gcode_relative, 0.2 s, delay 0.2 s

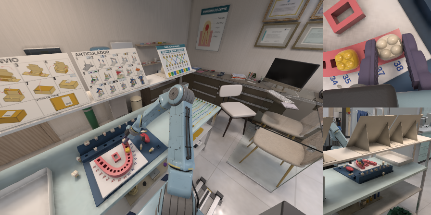R 529 -21 94, 25 65 -72, 93 -38 -1, 28. Base. Camera 5 124 696, 61 -57 -56, -68 -73 0

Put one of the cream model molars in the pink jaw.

G91 G1 X0.3 Y-0.6 Z-1.4 A-0.3 B-0.4 C-0.9 S0.3
